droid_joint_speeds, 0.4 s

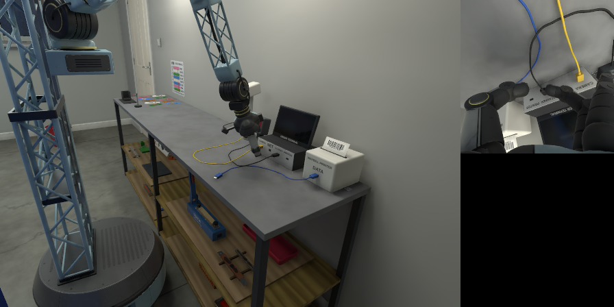R joints 53 62 17 104 -76 -5 -35, 661 -387 86, 43 3 -90, 37 91 21, 28, tips 0 -27 158, 30 119 162, 0 24 160, -30 125 157. Torso joints 715. Camera 109 -1228 480, 42 82 -38, 90 -44 2

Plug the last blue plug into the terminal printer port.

[-0.48, -0.10, -0.55, 0.13, 0.79, -0.35, -0.12, 0.82, 0.000, 0.000, 0.000, 0.000, 0.005, -0.004, 0.000, 0.000, 0.000, 0.000, 0.000, 0.000, -0.002]
